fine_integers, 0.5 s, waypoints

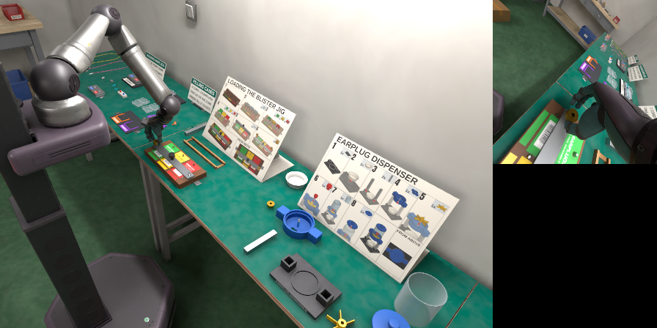R 397 173 857, 1 1 -100, -13 99 1, 35, tips 15 22 124, 23 72 126, 6 72 125, -10 40 66, -21 39 60. Base. Camera -114 -956 1683, 54 57 -62, 76 -65 5
39737,17343,85722,-2056,31282,89,3549,1545,2169,12442,2346,7210,12560,639,7226,12539,-965,4034,6587,-2134,3862,5970,0,0,0

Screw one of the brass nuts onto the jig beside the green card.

39745,17028,85605,-19872,24304,28,3537,1447,2213,12440,2395,7263,12561,633,7268,12541,-977,4030,6480,-2113,3864,5983,5,-10,0
